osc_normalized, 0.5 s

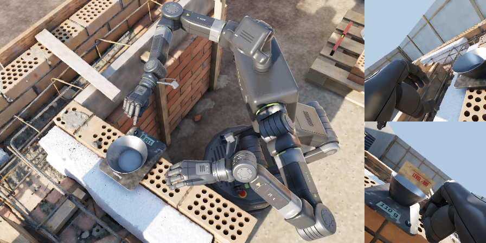R 566 66 70, 38 55 -74, 43 61 67, 0, tips 21 44 80, 17 48 125, 6 43 75, -10 40 66, -22 39 59. L 448 358 162, 55 -7 -83, -82 12 -56, 34, tips 15 -23 124, 21 -71 125, 4 -71 125, -12 -71 121, -28 -74 109. Camera 476 746 1111, -7 -53 -85, -99 17 -2

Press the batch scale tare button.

[0.042, 0.063, -0.143, 0.000, 0.000, 0.000, 1.00, 0.000, 0.000, 0.000, 0.000, 0.000, 0.000, 0.000, 0.000, 0.000, 0.000, 0.000, 0.000, 0.000, 0.000, 0.000, 0.000, 0.000, 0.000, 0.000, 0.000, 0.000, 0.29, 0.000, 0.000, 0.000, 0.000, 0.000, 0.000, 0.000, 0.000, 0.000, 0.000, 0.000, 0.000, 0.000, 0.000, 0.000]
